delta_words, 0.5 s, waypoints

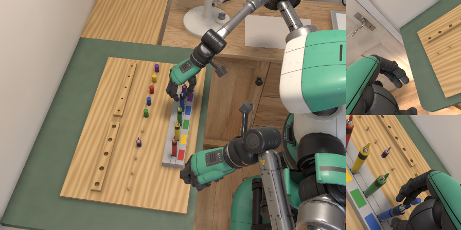R 30 1004 842, -1 100 0, -94 -1 -35, 26, tips 15 26 125, 24 67 126, 7 67 125, -10 40 66, -21 39 59. L 75 841 442, 1 100 1, 100 -1 -1, 42, tips 15 -18 124, 23 -75 125, 6 -75 125, -10 -40 66, -21 -39 59. Base. Camera 1121, 0 80 60, 100 0 0

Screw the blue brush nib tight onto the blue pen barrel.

R away 1 ccw 1 close 2t500502500i500498500m500499500r500500500l501500499 L right 0t500501500i500500500m500500500r500500500l500500500 B500500500
